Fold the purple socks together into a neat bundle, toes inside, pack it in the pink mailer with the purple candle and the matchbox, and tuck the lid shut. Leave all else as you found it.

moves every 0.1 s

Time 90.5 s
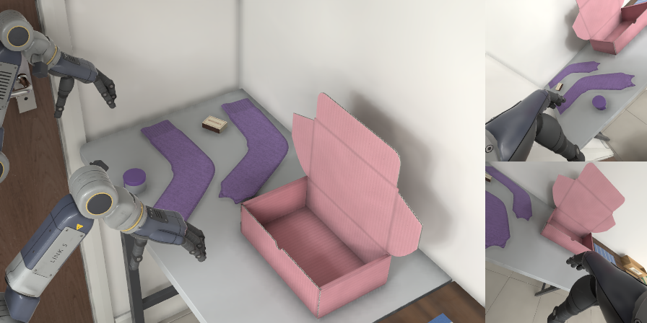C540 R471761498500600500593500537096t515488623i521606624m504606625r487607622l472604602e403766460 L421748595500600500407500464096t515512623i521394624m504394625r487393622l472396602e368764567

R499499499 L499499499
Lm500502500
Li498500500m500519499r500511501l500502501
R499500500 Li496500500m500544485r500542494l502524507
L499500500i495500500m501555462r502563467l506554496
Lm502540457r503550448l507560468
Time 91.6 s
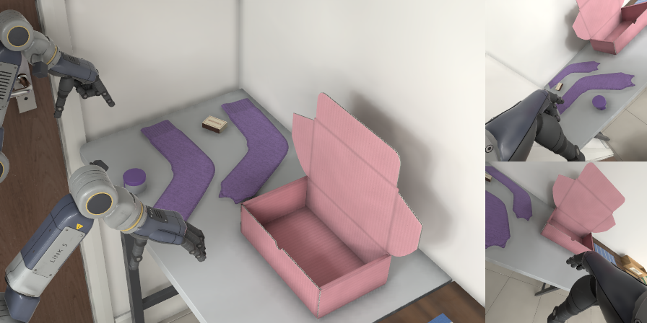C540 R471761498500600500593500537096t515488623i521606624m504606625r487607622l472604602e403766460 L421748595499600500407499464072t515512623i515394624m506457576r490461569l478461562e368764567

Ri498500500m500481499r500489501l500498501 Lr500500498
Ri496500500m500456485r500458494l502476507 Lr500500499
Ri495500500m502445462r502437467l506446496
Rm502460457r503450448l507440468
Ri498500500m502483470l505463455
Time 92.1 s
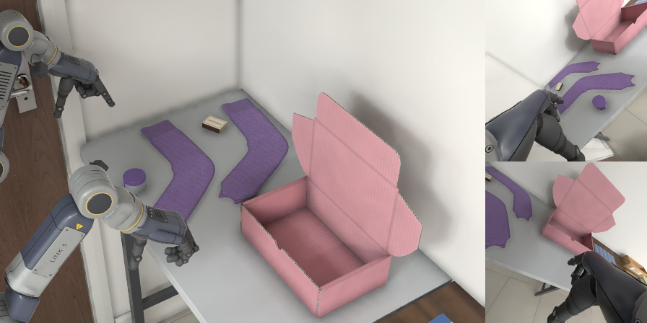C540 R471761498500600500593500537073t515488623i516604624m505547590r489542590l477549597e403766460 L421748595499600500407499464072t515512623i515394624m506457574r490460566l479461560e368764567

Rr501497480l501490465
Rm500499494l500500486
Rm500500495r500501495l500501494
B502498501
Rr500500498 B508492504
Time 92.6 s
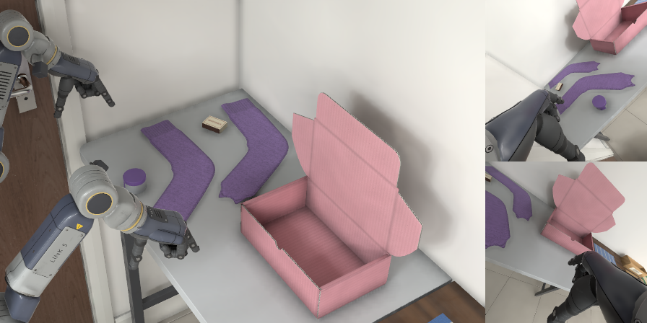C540 R471760498500600500593500537072t515488623i515605624m506543575r490540567l478539560e403766460 L421748595500600500407500464072t515512623i515394624m506457574r490460566l479461560e368764567

Rr500500499 B517484508
B525476511
B532469514
B538464517
B543460520
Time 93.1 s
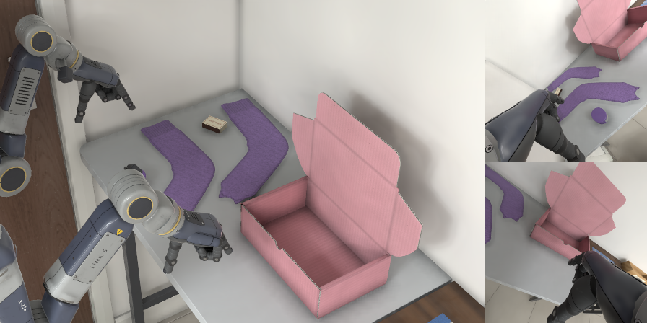C540 R490761496500600500591500541072t515488623i515606624m506543574r490540566l479539560e423766455 L435748591500600500409500460072t515512623i515394624m506457574r490460566l479461560e384764561

B546457521
B548456521
B548456521
B546457521
B543460520
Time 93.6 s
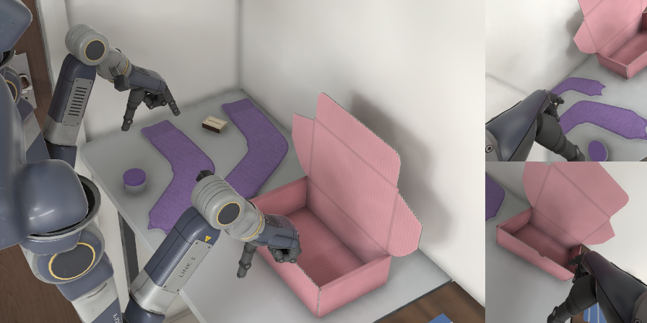C540 R523761495500600500588500548072t515488623i515606624m506543574r490540566l479539560e459766449 L460748585499600500412499452072t515512623i515394624m506457574r490460566l479461560e411764551

B539464518
B533469515
B526475512
B518482508
B510490504
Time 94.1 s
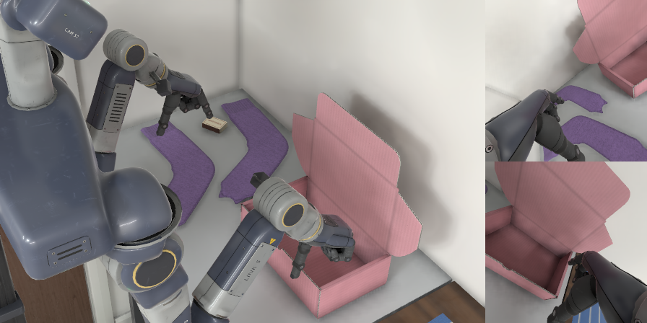C540 R544761496500600500585500553072t515488623i515606624m506543574r490540566l479539560e483766447 L477748582499600500415499448072t515512623i515394624m506457574r490460566l479461560e429764546

hold
hold
hold
hold
hold
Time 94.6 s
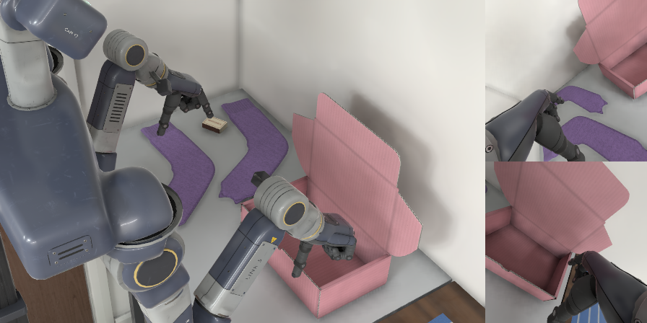C540 R544760496500600500585500553072t515488623i515606624m506543574r490540566l479539560e484766447 L477748582500600500415500447072t515512623i515394624m506457574r490460566l479461560e430764545

hold
hold
hold
R496500504500499500500t500503501i500497501 L499500504t500497501i500503501
R492500511500498500500t500511501i500489501 L501502509501500500500t500489502i500511502
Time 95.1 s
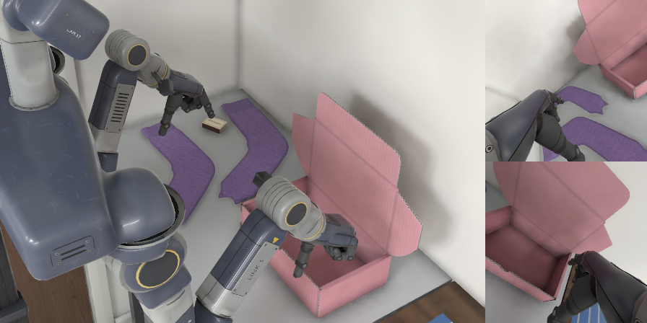C540 R544761497500600500585500553071t515488623i515605624m506543574r490540566l479539560e484766447 L477748583499600500415499448071t515512623i515395624m506457574r490460566l479461560e430764546

R487500520500496500500t500511501i500489501 L503504517502501501500t500489501i500511501
R482501527500495499500t500513500i500487500 L505505524503501501500t500488500i500513500
R477501535501494499500t500511500i500487500 L505506530503501501500t500490500i500511500
R474501540501493500500t500512500i500487500 L505508534504501501500t500489500i500512500
R473501542501492500500t500514500i500488500 L506508536504501501500t500487500i500512500
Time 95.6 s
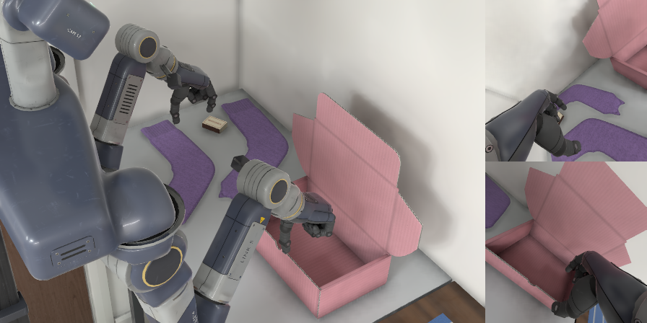C540 R534761513500600500579499561041t515508624i515583625m506543574r490540566l479539560e485765450 L480751597497600505414500449042t515493625i515416626m506457574r490460566l479461560e432762549

R473502542501492500500i500495500 L507508536504501501500t500489500i500506500
R473502541501493499500t500503500i500496500 L507508536504502501500t500492500i500505500
R473502541501493499500t500502500 L506508536505502501500t500498500
R473501541501492500500i500496500 L506507535505501501500t500498500
R474501541501492500500t501515497i501485497m500500498r500500498l500500498 L506508535504501501500t500494499i500508499m500500499r500500499l500500499
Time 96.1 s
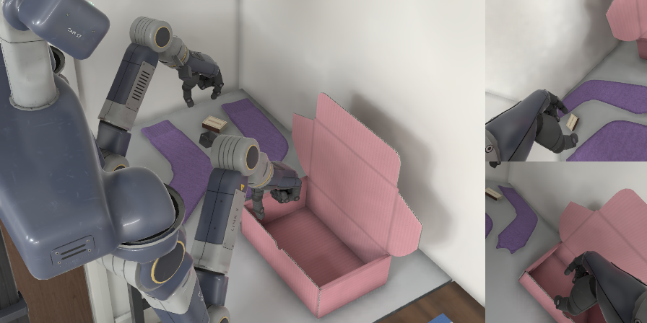C540 R520763536501600501569498572027t515517624i515575625m506543574r490540566l479539560e488762459 L484756618495599512413501452027t515483625i515424625m506457574r490460566l479461560e434759556

R474501541501492500500t500504500i500496500m500501500r500501500l501500500 L507508535504501501500t500499500i500501500m500499500r499500500l501500500
R473501541501492500500t499498501i499504501m500500501r500500501 L507507536505501501500r499500500
R473501541501493500500t499493501r500500501l500500501 L507507536505501501500m500500501r500500501
R473501541501493499500 L507508535504502501500
R474502541501492499500 L507508534504502501500
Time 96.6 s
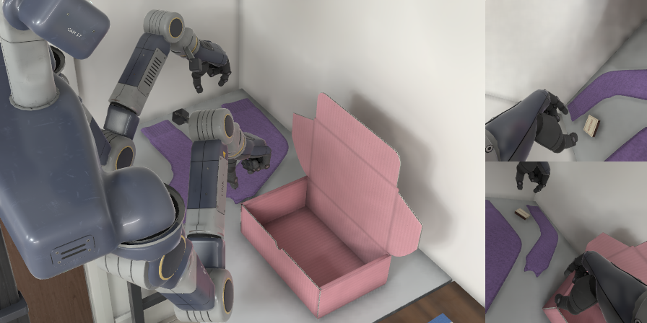C540 R505764560502600502558498581025t515519624i515575626m506543574r490540566l479539560e490756472 L488761638493598518411502454025t515481625i516425625m506456574r490460567l479461560e436754565

R476504539501492500500 L507509534505501501500
R482509535501494500500 L509514530504501501500
R489516530501495500500 L511520526503501501500
R499525523 L513527520r500500499
R507533516501498500500 L515534515502500500500
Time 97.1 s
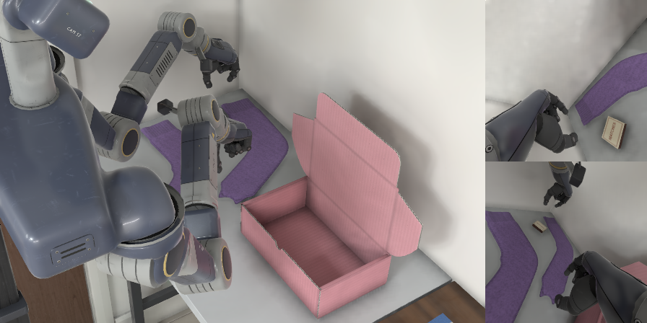C540 R498771579502600502549497587026t515518624i515575626m506543574r490540566l478539560e489751482 L493771655491597523410502456025t515481625i516425625m506456575r490460566l479461560e439749571

R512535511 L516535511
R513533507 L514532507
R510524504 L510523504501500499500
R506515502 L506514501
R503506500 L502506499
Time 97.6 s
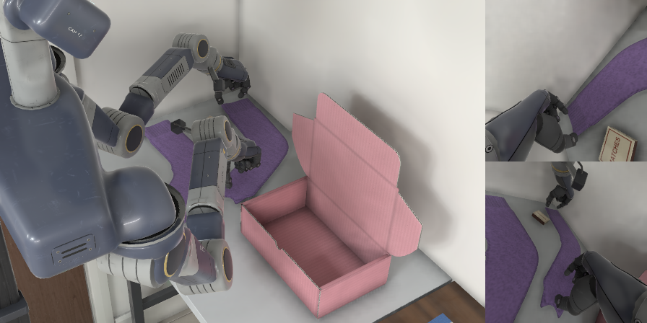C540 R503786584502600503548497588026t515518624i515575626m506543575r490540566l478539560e489751481 L500786660491597524410503456026t515481625i516425625m506456575r490460566l479461560e441747572

hold
L500499498
hold
L500499499
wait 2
R499498498
